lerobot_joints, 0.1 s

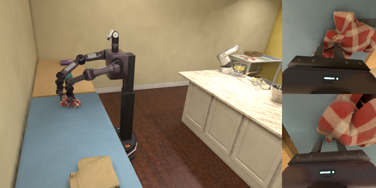R joints 82 5 -125 42 -59 20 -45, 611 -129 813, 0 0 -100, 0 100 0, 46. L joints 84 16 -116 73 -48 10 -30, 531 21 830, 0 -27 -96, 0 -96 27, 36. Torso joints 778. Base. Camera 615 1943 1846, -38 -82 -42, -92 38 8
{"right_j1.pos": 82.4, "right_j2.pos": 5.0, "right_j3.pos": -125.0, "right_j4.pos": 42.2, "right_j5.pos": -58.6, "right_j6.pos": 19.6, "right_j7.pos": -44.8, "right_grip.pos": 42, "left_j1.pos": 84.1, "left_j2.pos": 16.4, "left_j3.pos": -115.9, "left_j4.pos": 73.2, "left_j5.pos": -48.1, "left_j6.pos": 9.9, "left_j7.pos": -30.0, "left_grip.pos": 33, "t1.pos": 777.9, "forward.pos": 0.0, "left.pos": 0.0, "turn_left.pos": 0.0}

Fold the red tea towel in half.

{"right_j1.pos": 82.4, "right_j2.pos": 5.0, "right_j3.pos": -125.1, "right_j4.pos": 41.9, "right_j5.pos": -58.7, "right_j6.pos": 19.8, "right_j7.pos": -45.0, "right_grip.pos": 6, "left_j1.pos": 84.1, "left_j2.pos": 16.4, "left_j3.pos": -115.9, "left_j4.pos": 73.1, "left_j5.pos": -48.2, "left_j6.pos": 10.0, "left_j7.pos": -30.0, "left_grip.pos": 24, "t1.pos": 777.9, "forward.pos": 0.0, "left.pos": 0.0, "turn_left.pos": 0.0}
